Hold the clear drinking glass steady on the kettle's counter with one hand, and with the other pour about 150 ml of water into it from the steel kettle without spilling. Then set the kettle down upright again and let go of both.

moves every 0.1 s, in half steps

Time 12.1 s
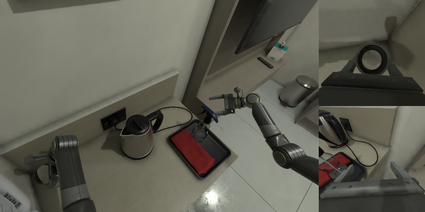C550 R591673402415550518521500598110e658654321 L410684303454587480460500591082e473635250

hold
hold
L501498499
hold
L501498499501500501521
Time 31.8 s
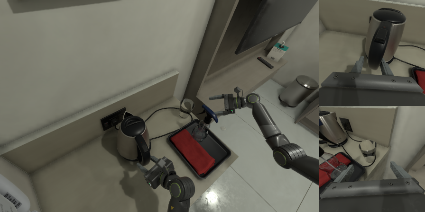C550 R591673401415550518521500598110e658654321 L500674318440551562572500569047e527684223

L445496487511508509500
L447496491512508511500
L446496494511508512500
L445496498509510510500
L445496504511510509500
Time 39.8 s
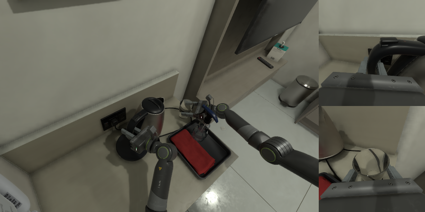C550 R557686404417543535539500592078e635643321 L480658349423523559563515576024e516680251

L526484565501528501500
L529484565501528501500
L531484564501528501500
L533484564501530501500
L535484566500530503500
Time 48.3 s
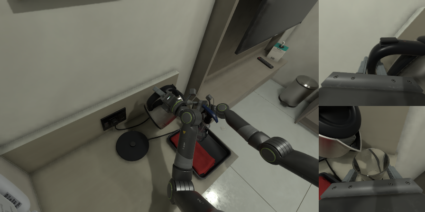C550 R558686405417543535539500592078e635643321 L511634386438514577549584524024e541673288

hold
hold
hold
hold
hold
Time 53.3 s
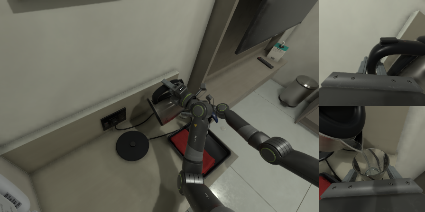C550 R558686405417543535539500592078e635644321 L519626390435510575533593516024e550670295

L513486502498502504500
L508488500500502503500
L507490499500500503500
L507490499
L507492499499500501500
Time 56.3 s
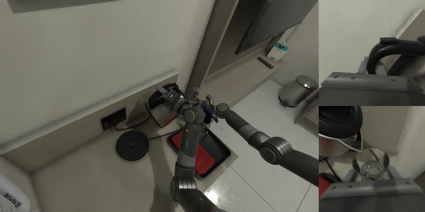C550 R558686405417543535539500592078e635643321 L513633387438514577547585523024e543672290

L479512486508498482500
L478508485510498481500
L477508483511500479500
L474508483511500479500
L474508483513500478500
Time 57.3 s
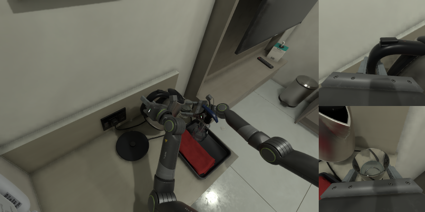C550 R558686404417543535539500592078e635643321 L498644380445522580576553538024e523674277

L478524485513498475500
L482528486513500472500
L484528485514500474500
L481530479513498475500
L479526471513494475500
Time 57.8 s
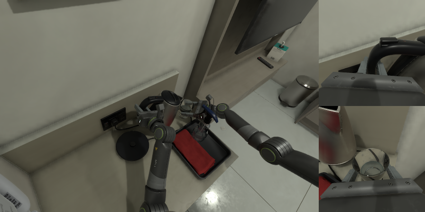C550 R558686404417543535539500592078e635643321 L492652376448524582584534543024e515675267

L469514450512486481500
L461508430509480484500
L456504421509478484500
L458504420511476485500
L460506420512474486500
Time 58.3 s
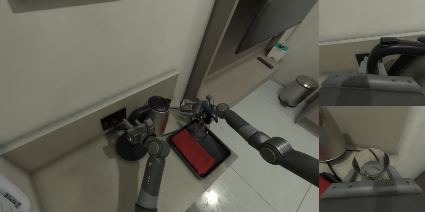C550 R558686404417543535539500592078e635643321 L480657356436525572577519562024e506674252

L462506419512474486500
L462506419514476485500
L463506417515474487500
L465506416513474488500
L469508418513474488500
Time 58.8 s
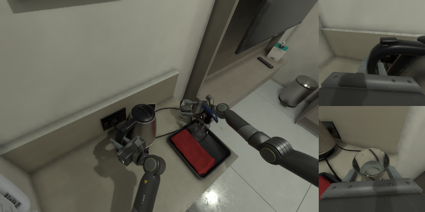C550 R558686404417543535539500592078e635643321 L469660333422526558561507579024e499670235

L472508423515476489500
L478510434515480489500
L487520453512486492500
L494530473509492495500
L501530489507496496500
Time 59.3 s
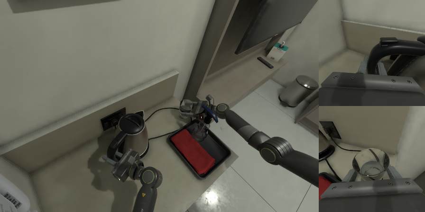C550 R558686404417543535539500592078e636643321 L463667320416526547549500587024e498668224

L503524497
L504518499
L506510497
L506506497
L503504497503500497500
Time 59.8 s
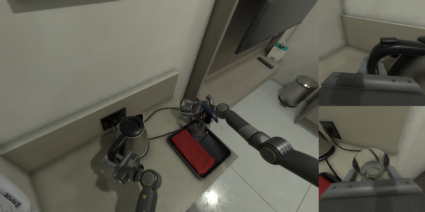C550 R558686404417543535539500592078e635643321 L464672320416526548549498587024e502671222

hold
L503500497
hold
hold
L501494499500500500500
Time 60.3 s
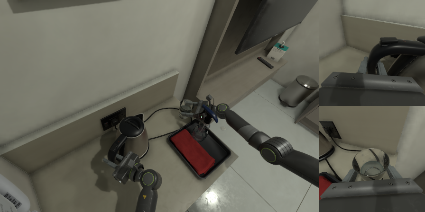C550 R558686404417543535539500592078e635643321 L464672320416526547549498587024e502671223

hold
hold
hold
L503494497
hold
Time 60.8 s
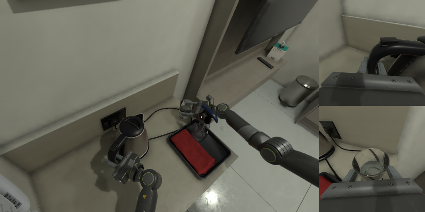C550 R558686404417543535539500592078e636643321 L464672320416526547549499587024e501671223

hold
hold
R503500495500500500527 L501498499500500500524
hold
hold
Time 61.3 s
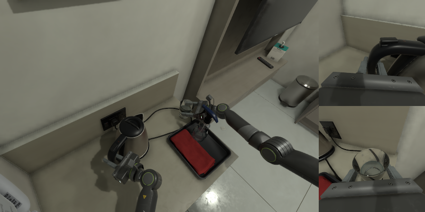C550 R558686404417543535539500592080e635643322 L464672320416526547549499587029e501671223

hold
hold
hold
R506492495 L503498497
R512490492500498500500 L512500492
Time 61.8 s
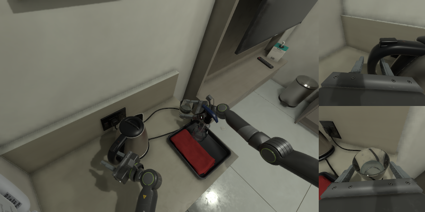C550 R558687404417543535539500592105e636644321 L464672320416526547549499587048e501670223

R520490490500492500500 L525498486501500499500
R532484488500486500500 L541490477
R545480484500482500500 L553482472499502499503
R552480483500478500500 L552480474493504493500
R553480487500478500500 L543482482487506482504
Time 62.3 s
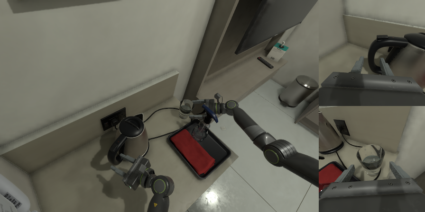C550 R569683401413544521524500597105e643648321 L476669314419532548550499586049e508674219

R554480492500480500500 L533484495483510475500
R555478496500486497500 L524486503480512475500
R558474499499496496500 L524482506480514475500
R561472499497504494500 L528478507482516474505
R558472502500506494500 L529472509480518475500
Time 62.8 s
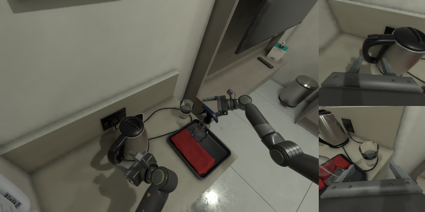C550 R584676401414548516518500598105e653651322 L483664315437559550562500579057e490661227

R550476501500506494500 L532466512480520475503
R535484500499504496500 L536462516480522478500
R521488500499502499500 L539458519481526482504
R510494499 L541454522484530485500
L544450528488532489504
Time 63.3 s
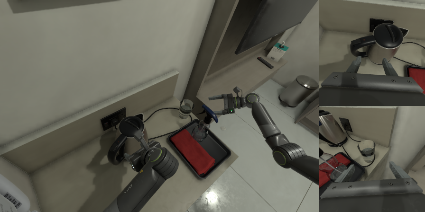C550 R591673402415550518521500598105e657653321 L493653321460577550579501561068e472635238

L545450535490534492500
L546454539495536494504
L546458545497536497500
L546460548500536500503
L547466549503536500500
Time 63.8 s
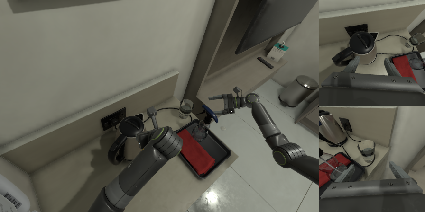C550 R591674402415550518521500598105e657653321 L505641334481580557595500531075e473633254

L545472551503536500504
L545476553504536502500
L545482556506536500503
L546488558507534499500
L548494559507534499503
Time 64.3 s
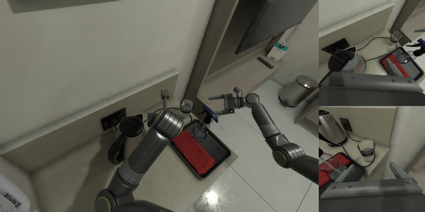C550 R591674402415550518521500598105e657653321 L517637348500578563600500500082e483643271

L548500562507536502500
L549506564506536500504
L549512564507536499500
L550520565507536499503
L550526565504534499500
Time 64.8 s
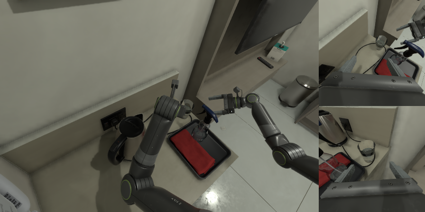C550 R591674402415550518521500598105e657653321 L531641369525574562593500463092e498652285

L552532566503534500504
L553542568503536500500
L552548566504536499504
L552556564503534497500
L549560561501532499503
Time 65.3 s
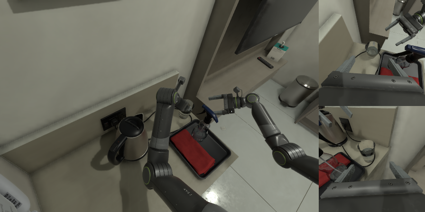C550 R591674402415550518521500598105e657654321 L546655388546572551575499434103e516656297

L548564556503530500500
L547566552503528500503
L540562542501524499500
L531552531501518499500
L520536519503510500500
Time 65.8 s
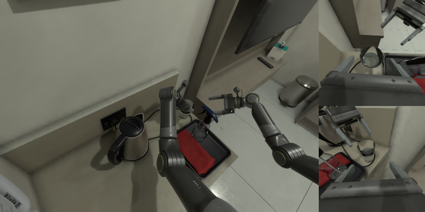C550 R591674402415550518521500598105e657654321 L557672400558571540557500418106e528652307

L514520509500506500500
L505508503500502500500
hold
hold
hold
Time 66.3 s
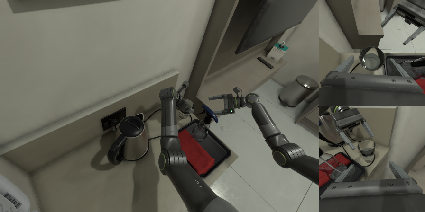C550 R591674402415550518521500598105e657654321 L558674402559571539556500417106e530652308

hold
hold
L499498499
hold
L500496497
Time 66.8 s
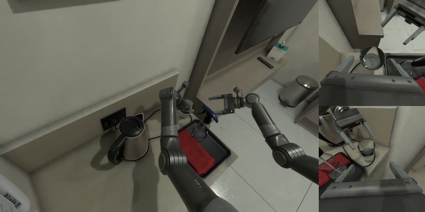C550 R591674402415550518521500598105e657654321 L557674402559571539556500417106e530651308

hold
hold
L504508499
L507518502
L512534505
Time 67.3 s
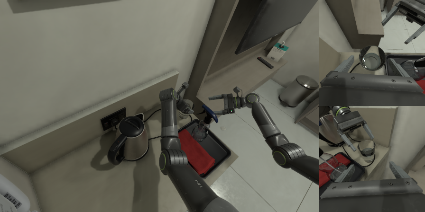C550 R591674402415550518521500598105e657654321 L558677402559571539556500417106e530652308

L517544507
L517548507
L517544507
L514534504
L507522502
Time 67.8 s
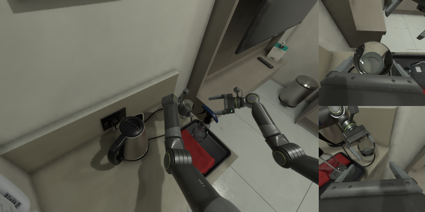C550 R591674402415550518521500598105e657654321 L562689405559571539556500417106e535652309

L504508499
L503500497
hold
L500498497500500500467
hold
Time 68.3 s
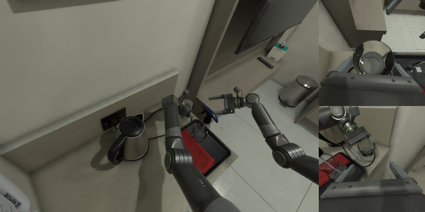C550 R591674402415550518521500598105e657654321 L562690405559571539556500417106e536652309

hold
L502496496
hold
hold
hold
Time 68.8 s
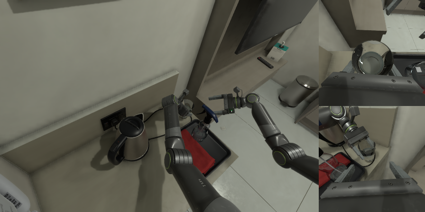C550 R591674402415550518521500598105e657654321 L562690405559571539556500417077e535652309

L500494497
L501490499
L501484499
L503476497
L502472496
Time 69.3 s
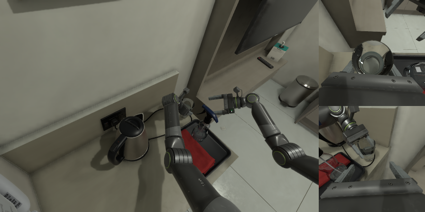C550 R591674402415550518521500598105e657654321 L562687405559571539556500417077e535652309

L502474496
L500480497
L500486497
hold
hold
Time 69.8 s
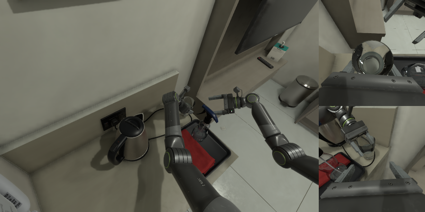C550 R591674402415550518521500598105e657654321 L562684405559571539556500417077e535652310

hold
L499490496
L495484494
L489476491500498500500
L485468489500494500500
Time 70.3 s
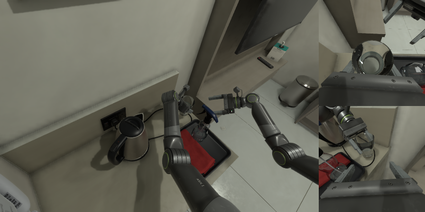C550 R591674402415550518521500598105e657654321 L560680404558571540557500418077e533652309

L479458486501492499500
L474450483500492500500
L467440478500488500500
L462434475500484500500
L458434474500482500500
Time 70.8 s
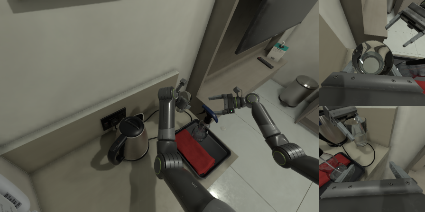C550 R591674402415550518521500598105e657654321 L552667400553571546565500424077e526654305

L456432475501480499500
L453434472501476499500
L451436469500474500500
L448438469500472500500
L448440469500470500500
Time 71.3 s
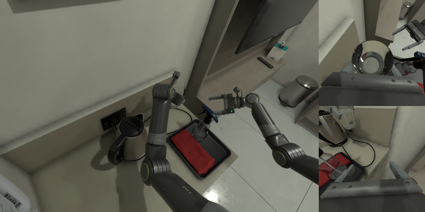C550 R591674402415550518521500598105e657654321 L538650392541571558581500442077e514652300

L447446467500468500500
L445448466501468501500
L445452466501468501500
L447454467500466500500
L447460467500466500500
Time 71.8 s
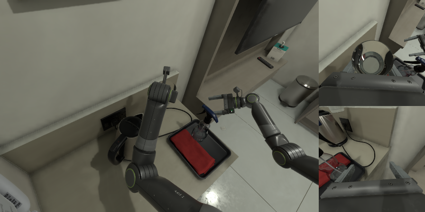C550 R591674402415550518521500598105e657654321 L521636382519571568596500474077e501648293

L445464466500468500500
L444466467500468500500
L445468466500468500500
L447472467500466500500
L445474466501466501500
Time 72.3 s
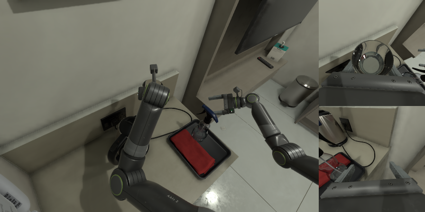C550 R591674402415550518521500598105e657654321 L506629374498571570600500502077e491641287

L445476466501468501500
L445478466500468500500
L444482464500466500500
L445484463500466500500
L445486463500468500500
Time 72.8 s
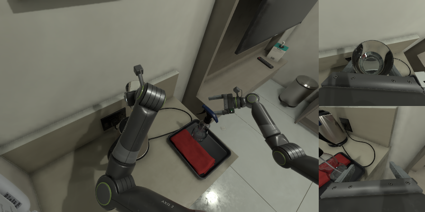C550 R591674402415550518521500598105e658654321 L490624365476571566594500534077e483635280

L444488464500468500500
L444490464501468501500
L445492463501466501500
L447494462500466500500
L444496462500466500500
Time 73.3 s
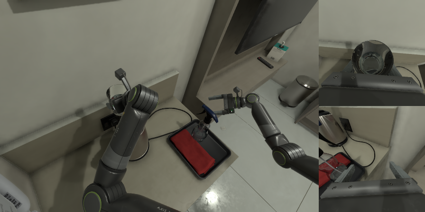C550 R591674402415550518521500598105e658654321 L472623355455571554576500565077e477630273

L444500462500468500500
L444502462499468501500
L445504460499468501500
R503498497 L445506460501466501500
L446508457501466501500
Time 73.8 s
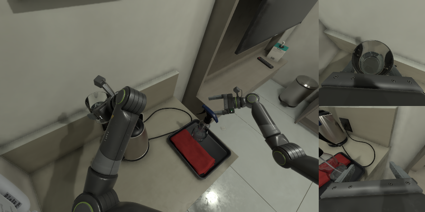C550 R591674402415550518521500598105e658653321 L458625346441571539555500584077e474627266

L446512457500468500500
L446516457500468500500
L446520457500466500500
L446522457500466500500
L446524455501468501500
